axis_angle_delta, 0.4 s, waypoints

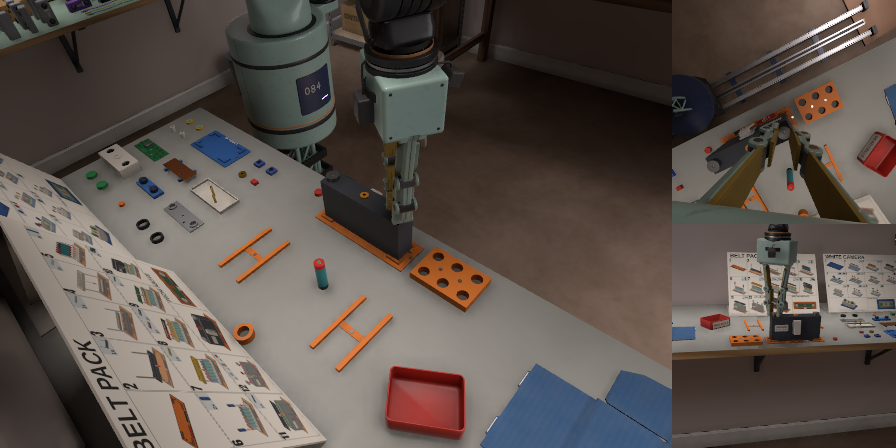R 728 -350 121, 0 0 -100, 83 -56 0, 22. Base. Camera 1051 -761 606, -54 46 -71, 71 70 -9

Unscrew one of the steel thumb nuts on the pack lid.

position: 0.0 0.0 0.0; rotation: 0.00 0.00 1.00 37.3; gripper: 1.6
base: 0.0 0.0 0.0
